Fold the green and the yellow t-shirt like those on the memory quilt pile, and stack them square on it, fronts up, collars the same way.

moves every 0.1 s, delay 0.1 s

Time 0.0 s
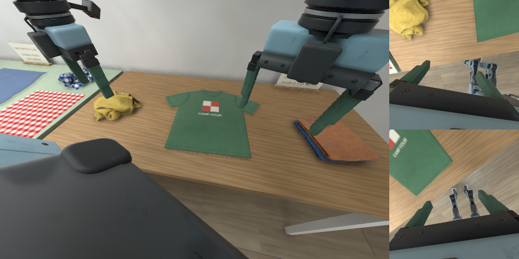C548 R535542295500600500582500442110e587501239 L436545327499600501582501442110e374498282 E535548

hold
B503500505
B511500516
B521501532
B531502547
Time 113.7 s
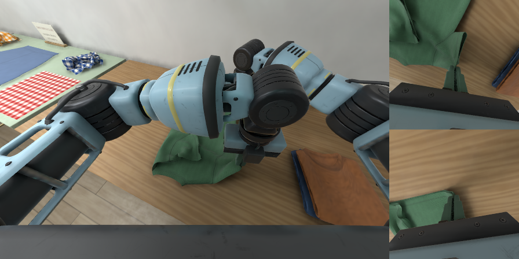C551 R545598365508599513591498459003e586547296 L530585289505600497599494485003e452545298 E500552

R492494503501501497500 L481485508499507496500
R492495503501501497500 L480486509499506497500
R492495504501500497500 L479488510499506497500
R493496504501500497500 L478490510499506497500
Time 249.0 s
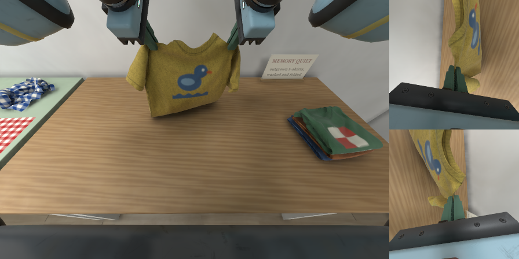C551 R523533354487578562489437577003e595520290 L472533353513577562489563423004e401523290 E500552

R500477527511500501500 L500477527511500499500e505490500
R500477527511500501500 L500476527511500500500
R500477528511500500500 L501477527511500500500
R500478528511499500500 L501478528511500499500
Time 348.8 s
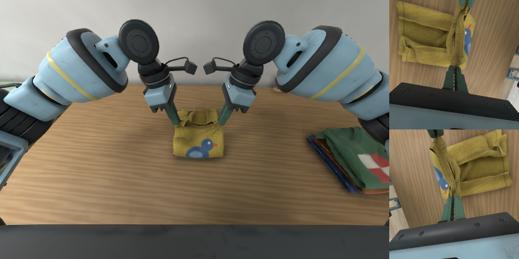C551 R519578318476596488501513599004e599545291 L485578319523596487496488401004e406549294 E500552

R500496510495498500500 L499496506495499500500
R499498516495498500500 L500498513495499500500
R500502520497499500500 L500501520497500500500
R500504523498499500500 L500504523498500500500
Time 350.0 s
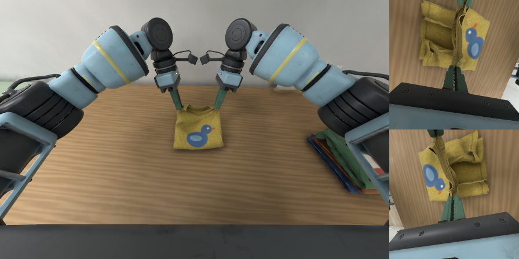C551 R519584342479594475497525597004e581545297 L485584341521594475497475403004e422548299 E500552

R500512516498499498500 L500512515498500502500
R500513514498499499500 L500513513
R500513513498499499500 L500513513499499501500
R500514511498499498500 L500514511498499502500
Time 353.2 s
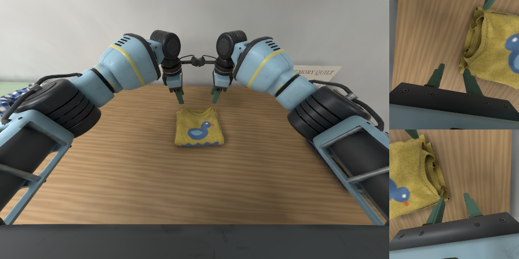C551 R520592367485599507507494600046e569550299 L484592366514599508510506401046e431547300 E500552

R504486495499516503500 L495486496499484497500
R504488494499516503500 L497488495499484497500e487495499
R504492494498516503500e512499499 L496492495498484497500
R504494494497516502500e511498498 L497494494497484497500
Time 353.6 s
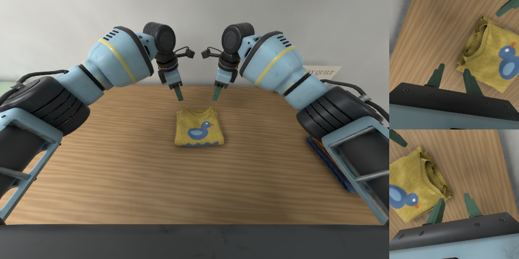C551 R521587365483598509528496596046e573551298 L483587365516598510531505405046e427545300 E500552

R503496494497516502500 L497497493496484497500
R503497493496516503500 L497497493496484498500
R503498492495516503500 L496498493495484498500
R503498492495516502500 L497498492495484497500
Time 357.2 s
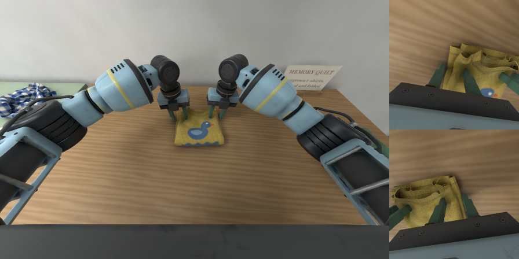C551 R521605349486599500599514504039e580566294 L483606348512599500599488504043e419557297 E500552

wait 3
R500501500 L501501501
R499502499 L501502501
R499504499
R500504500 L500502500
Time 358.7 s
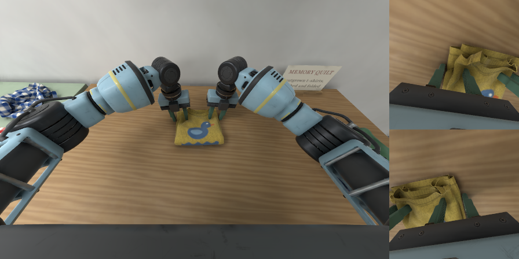C551 R521607349486599500599514504039e580566294 L483607348512599500599488504043e419558297 E500552

hold
R499504500500500500496 L500503501500500500495
L501503501500500499500
R499504500500500500496 L502503500500500499495
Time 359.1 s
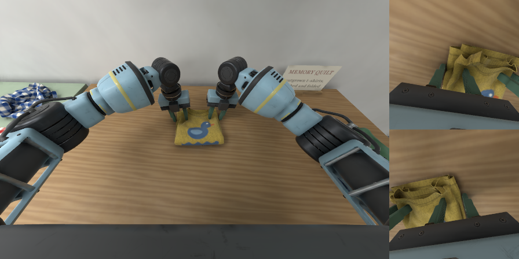C551 R521607350486599500599514504035e580567294 L484607348513599501599487504038e419559297 E500552

R498504500499500501494 L502503500500500499500
R498504500499500501493 L502502501500500499493
R499504500500500501500 L502503501500500498500
R499504500500500502497 L502503500500500498497
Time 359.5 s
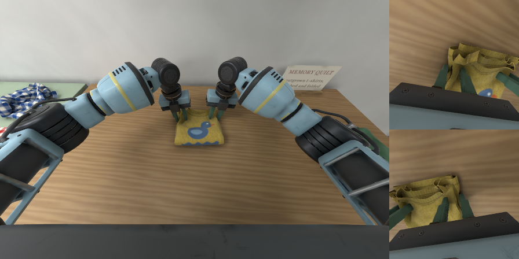C551 R520607350484599500599516504026e580567294 L485607348516599501599484504027e419559297 E500552

R498504500499500502500 L502503500500500498500
R498503500499500502494 L502503501500500498494
R498503500499500503500 L502503501500500497500
R499504500500500503496 L502503500499500497496
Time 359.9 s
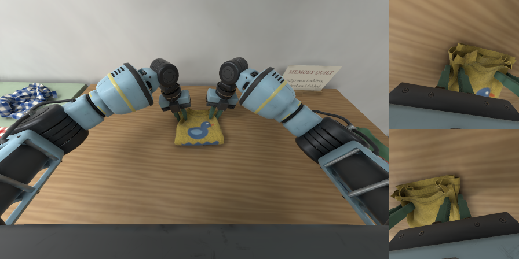C551 R519606349480598500598520504019e581568293 L486607348519598501598481504019e418560296 E500552

R498504500500500504500 L503503500499500496500
R498504500499500505494 L503503500500500495494
R498504500499500505500 L503502500500500494500
R497504500499500506494 L503502500500500493494
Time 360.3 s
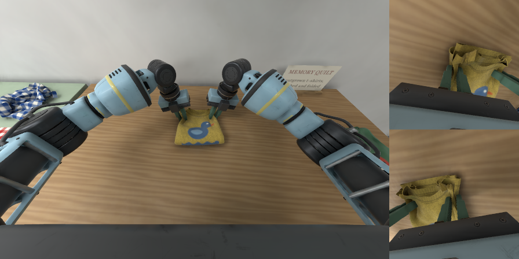C551 R518606349473596499596527504013e582570292 L487607348526597501596474504012e416562295 E500552

R497503500500500505494 L502503501500500494494
R499504500500500503500 L501503501
R499504500 L501502500500500499500
hold
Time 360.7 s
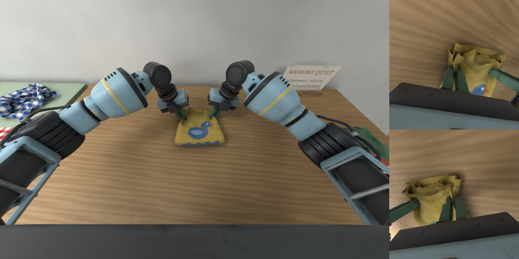C551 R518606349467595499594533504009e584571291 L487607348532595501595468504007e415563294 E500552

L501503500
hold
hold
R500501500500499502500 L501499500501501498500
R500496499502499504500 L500494500503501496500
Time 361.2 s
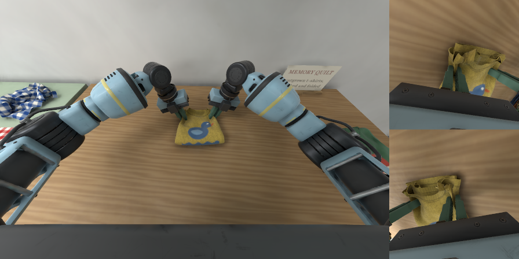C551 R518606349466594499594534504008e584571291 L487607348534594502594466504007e414564294 E500552

R500490498504500507500 L499487498505501493500
R501483497506500510500 L498480496507501490500
R501480495507499510500 L499477494508501491500
R501478494509498507500 L500476493509501493500
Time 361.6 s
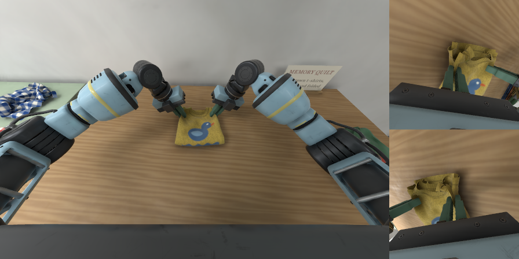C551 R518601348456590506590543507007e589573289 L487601347543590509590456499006e408565292 E500552

R501478491510499506500 L500477491510501495500
R501479488509499505500 L500479488510501496500
R500479487509499504500 L500479486510501496500
R500478486510499504500 L499479486510501496500
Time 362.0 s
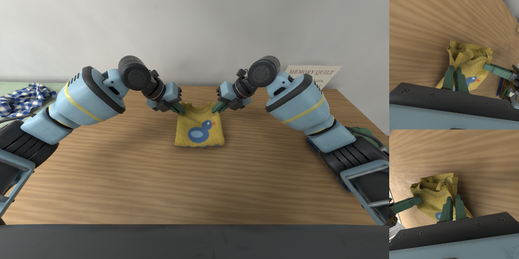C551 R518590343448584519586549516007e598575284 L487589342551583523586450490006e398565287 E500552

R500478486509499505500 L500479486509501497500e485494493
R501478487508499504500 L500478487508501497500
R502479488507498503500 L500478488508501498500
R502478488507498502500 L500479487507500498500
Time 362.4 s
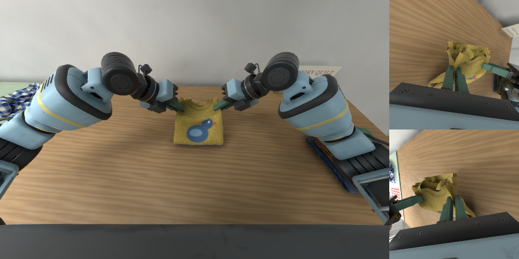C551 R519580337443577528582551524007e604575280 L487580336554577533584449482006e392562285 E500552

R502477488507498502500 L502478487507500498500
R502477488506499502500 L502478487506501499500
R502478488506499503500 L502478487506501499500
R503479488507498503500 L502479487506501498500
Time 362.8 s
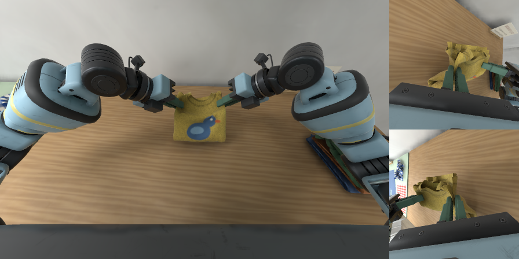C551 R520570332440572535580551531007e608573278 L488570330556572540583449477006e390560284 E500552

R503480487506498502500e512494495 L503480486507500498500
R504480487506498502500 L503480486507500499500
R504481487504498501500 L504482486504500499500
R506483486502499501500 L505483486502500499500e503489504
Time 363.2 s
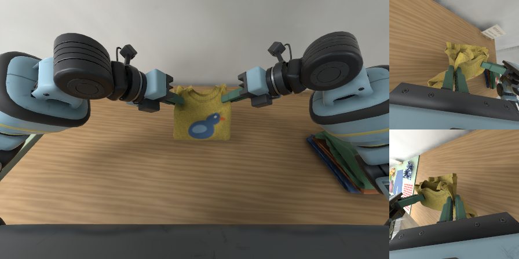C551 R521562326437567539578551538007e612570277 L489561324558567547582449472006e389557284 E500552

R507483486501499501500 L506483485e504487505
R508483486501498500500 L507484484501499500500
R510483486501498500500 L509484484
R511485485 L511485484501499500500
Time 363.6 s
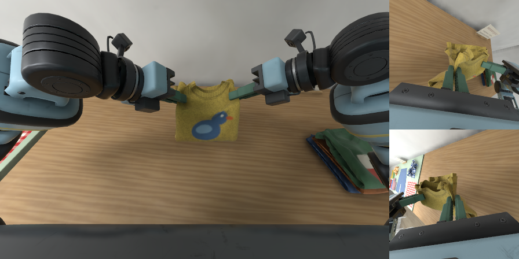C551 R525554320436566539577550540007e615567275 L492554318558566548582449472006e392552287 E500552

R512485485500499501500 L512485484
R513485485501498501500 L513485484
R514486485 L514486483501499500500
R515486485500498500500 L515487483
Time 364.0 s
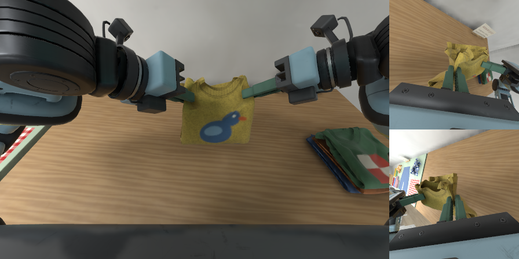C551 R531548313435565539575551542007e620564272 L498548310557565550582449472006e399547291 E500552

R515487485 L516488484501499500500
R514489486501499500500 L515489485
R511492490 L511492488
R507495494500499500500 L507495492
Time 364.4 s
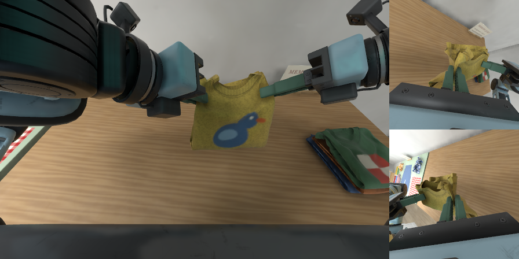C551 R537543308434565538575550543007e625561267 L504543304557565551582450473006e407542295 E500552

R503498497
L501499499
hold
hold
hold
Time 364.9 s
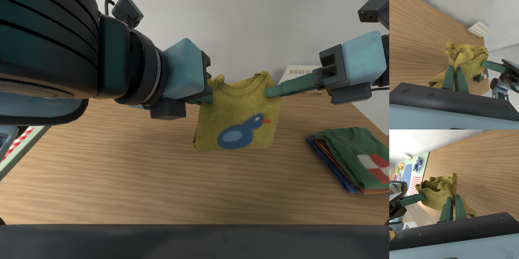C551 R537543307434565538574550544007e626561267 L505542303557565551582450473006e408541296 E500552

hold
hold
hold
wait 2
B499498500
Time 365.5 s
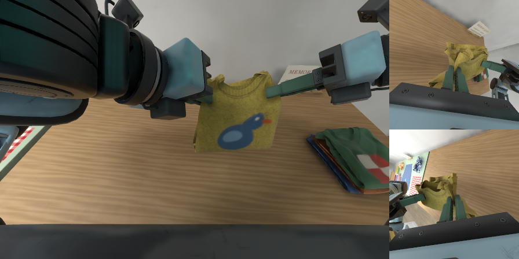C551 R537543307434565538574550544007e626561267 L505542303557565551582450473006e408541295 E500552

B499495500
B499492500
B498490501
B498487501
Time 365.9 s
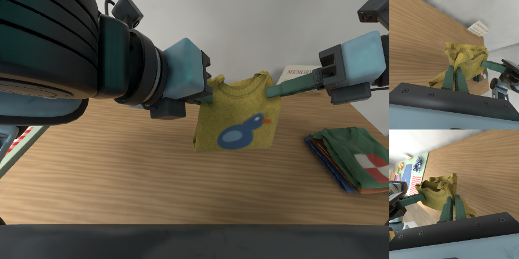C551 R537543307434565538574551544007e626561267 L505542303557565551582449473006e408541295 E500552

B498484501
B497482500
B496479501
B496477501
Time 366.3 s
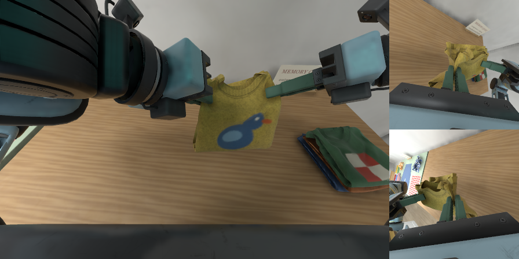C551 R537543307434565538575550544007e625561267 L505542303557565551582449473006e407541296 E500552

B496475501
B495472501
B495470501
B495468502
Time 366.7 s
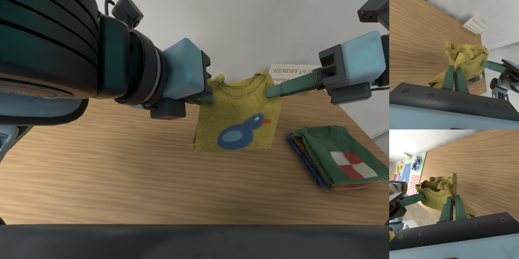C551 R537543307434565538575550544007e626561267 L505542303557565551582449473006e408541295 E500552

L500500500 B495467502
B494466502
B494464501
B494463501
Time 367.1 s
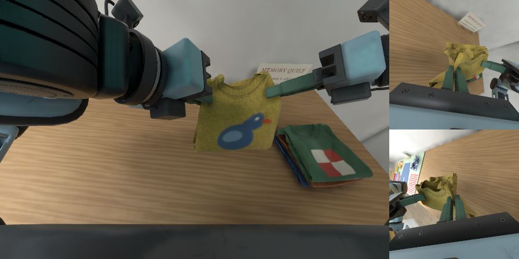C551 R537543307434565538575550544007e626561267 L505542303557565551582449473006e409541295 E500552

B493462501
B493461502
B493460502
B494460502
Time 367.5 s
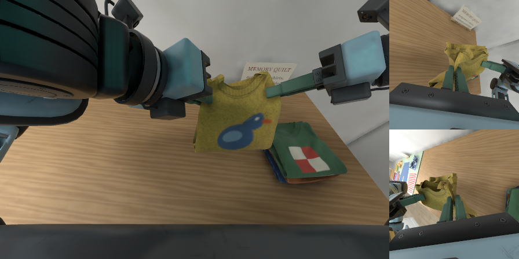C551 R537543307434565538575550544007e626561267 L505542303557565551582449473006e408541296 E500552

B494460502
B494461502
B493461502
B493461501
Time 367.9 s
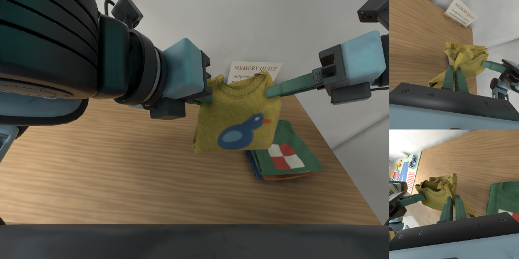C551 R537543307434565538574550544007e626561267 L505542303557565551582449473006e408541295 E500552

B493462501
B494463502
B494464502
B494465501
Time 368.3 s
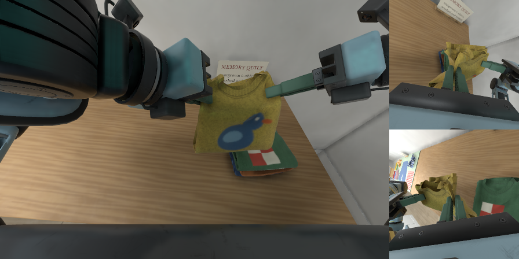C551 R537543307434565538574550544007e626561267 L505542303557565551582450473006e408541295 E500552

B495467501
B495469502
B495470502
B495472501
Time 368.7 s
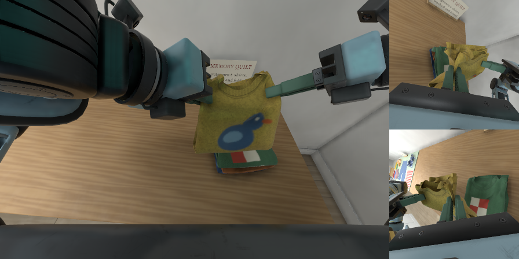C551 R537543307434565538574550544007e626561267 L505542303557565551582449473006e408541295 E500552

B496475501
B496477501
B497479501
B497482501
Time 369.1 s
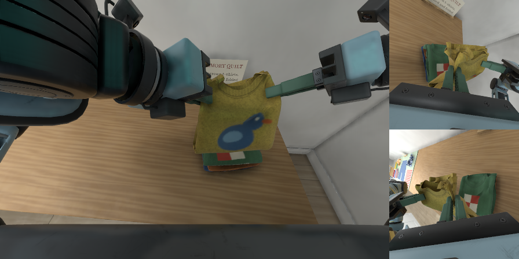C551 R537543307434565538574551544007e626561267 L505542303557565551582450473006e408541295 E500552

B497484501
B498487500
B498490500
B499493500
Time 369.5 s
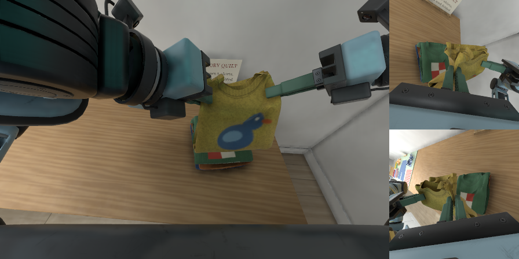C551 R537543307434565538574551544007e626561267 L505542303557565551582450473006e408541295 E500552

B499495500
hold
hold
hold
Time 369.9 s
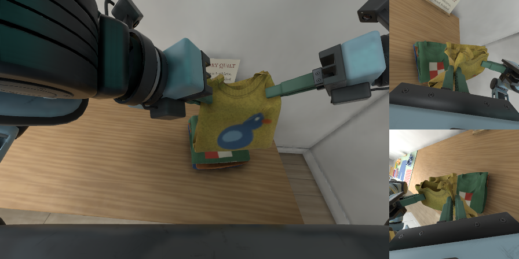C551 R537543307434565538574551544007e626561267 L505542303557565551582450473006e408541295 E500552

hold
hold
hold
hold
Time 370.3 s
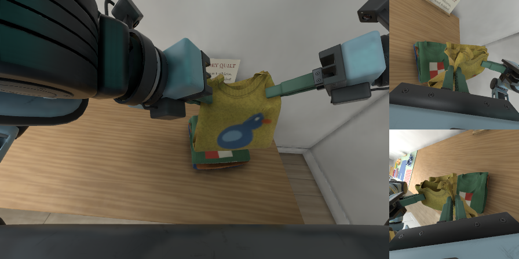C551 R537543307434565538574551544007e626561267 L505542303557565551582450473006e408541295 E500552

hold
hold
hold
hold
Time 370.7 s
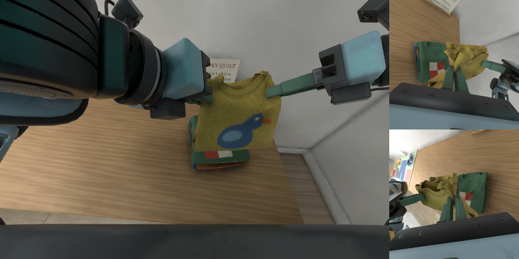C551 R537543307434565538574550544007e626561267 L505542303557565551582450473006e408541295 E500552

R500503500 L500503500
R500506500 L500506500
R499511500 L499511500
R499515499500499501500 L499515499
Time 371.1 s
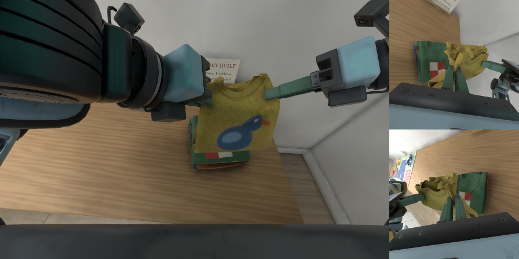C551 R537545307434565538574551544007e626562265 L505545303557565551582450473006e408543295 E500552

R499517499 L499517500500499499500
R499516500 L499516500
R498515500 L498515500
R498514500500499501500 L498514500
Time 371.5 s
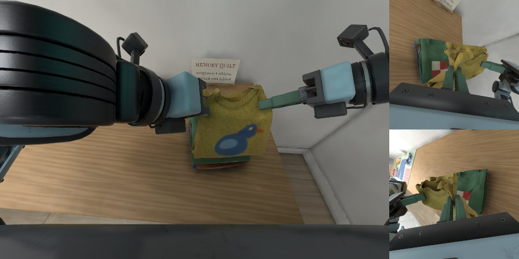C551 R537552307433564537574551544007e627566262 L505552303557564551582449473006e406548294 E500552

R498513501 L498513501500500499500
R498511503499499501500 L498511503
R498510507 L498510508499500499500
R498509512498499501500 L499509512498501499500
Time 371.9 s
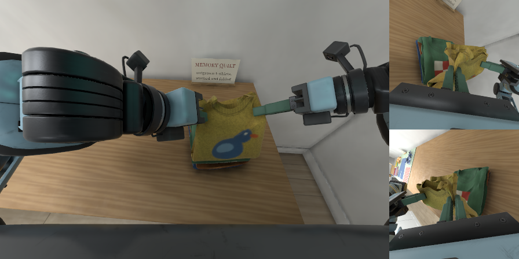C551 R536557308432564536572553545007e628569260 L504557304558564551581448473006e404552293 E500552

R498509515 L499509515498501498500
R499509516498499501500 L498508516498501498500
R499508516 L498508516498501499500
R499509515498500501500 L499509515498501499500e494505496
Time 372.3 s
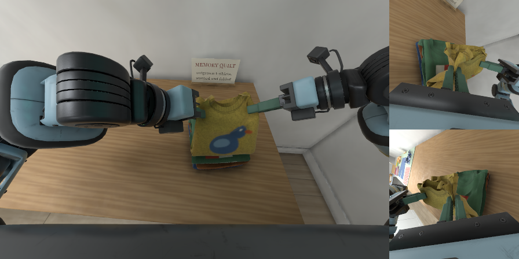C551 R535561314430564533571555544007e625572261 L503561311560564548580445474006e401556291 E500552

R499510513496499501500 L499510513496501498500e493506495
R498511511494499501500 L499510512494501497500e494508495
R498511511493499501500 L499510511494501496500e494509494
R499512510493499502500 L499512510494501496500
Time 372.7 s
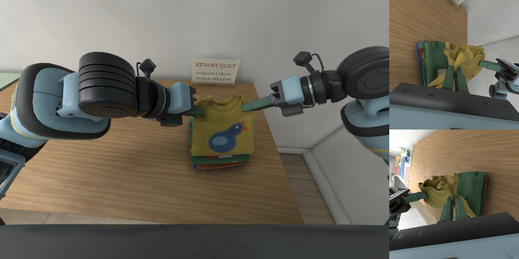C551 R534566321429565526569560540007e622574264 L503566317563565542577440477006e398560288 E500552

R499512509493499502500 L499512509494501496500
R499513509492499502500 L499513509493501497500
R499512508492499502500 L499512508492501496500
R499513507491499502500 L499513507491501495500
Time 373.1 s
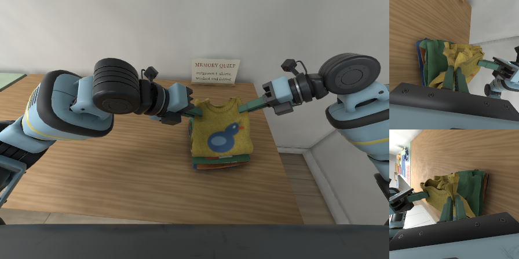C551 R534571324427565519567565535007e619576266 L502571320566566536574435482006e396564287 E500552

R499514507490499503500 L499513507491501495500
R499514506489499503500 L499514507491501494500
R500514505489499503500 L499514505490501494500
R500514505489499503500 L499514504490502494500
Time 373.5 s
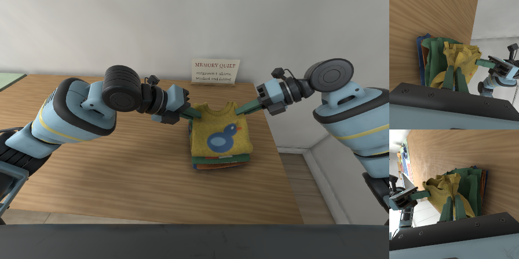C551 R534578327423564506563574524007e615579268 L502578323573564524567426492006e395570283 E500552

R500514503489499503500 L500514503491501494500
R499513502490499503500 L500513503491500495500
R499510502493499502500 L500509502494501496500
R500507501496500502500 L501506501496501497500
